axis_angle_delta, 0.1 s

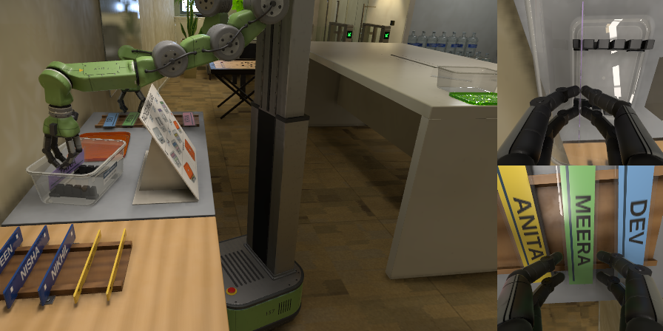R 356 -572 901, 0 0 -100, 93 -37 0, 51, tips 18 -33 147, 18 33 147, -18 34 147, -18 -33 147. L 695 82 942, 10 -6 -99, -84 53 -12, 0, tips 19 8 147, 18 -8 147, -18 -8 146, -18 8 146. Base. Camera 694 1243 1410, -44 -80 -41, -88 47 3

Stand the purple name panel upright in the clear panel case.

right position: 0.0 0.0 0.0; gripper: 5.1; thumb: 0.0 0.0 0.0; index: 0.0 0.0 0.0; middle: 0.0 0.0 0.0; ring: 0.0 0.0 0.0
left position: 0.1 0.0 -0.6; rotation: -0.50 -0.87 0.00 2.2; gripper: 0.0; thumb: 0.0 -1.1 -0.5; index: 0.0 1.8 -0.9; middle: 0.0 1.6 -0.8; ring: 0.0 -1.6 -0.8
base: 0.0 0.0 0.0
